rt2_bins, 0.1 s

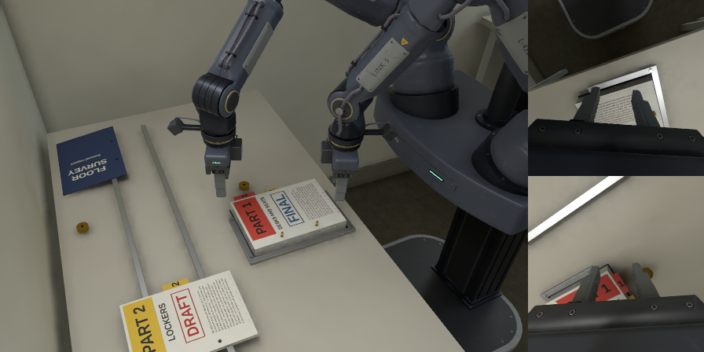R 576 -150 821, -1 -4 -100, -45 -89 4, 46. L 352 -34 821, -2 -3 -100, 45 89 -4, 46. Base. Camera 820 605 1510, -32 -69 -65, -91 42 0

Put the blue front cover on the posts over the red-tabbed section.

0 117 107 128 126 130 99 147 137 129 129 126 128 99 149 128 128 128
